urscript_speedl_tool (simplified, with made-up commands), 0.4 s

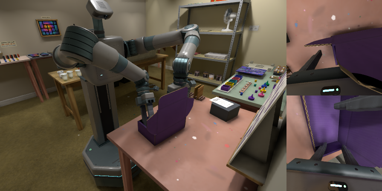R 18 465 565, 15 82 -55, 40 -56 -73, 65. L 174 446 678, 0 100 0, -82 0 -57, 110. Base. Camera 524, -1 45 89, 100 3 0

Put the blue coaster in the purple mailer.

right: speedl(in_tool([-0.027, 0.076, -0.109, 0.26, 0.09, 0.68]), a=5)
right: rq_move(125)
left: speedl(in_tool([-0.027, -0.078, -0.070, 0.00, 0.14, -0.01]), a=5)
left: rq_move(21)
set_base([0.001, 0.000, 0.001])
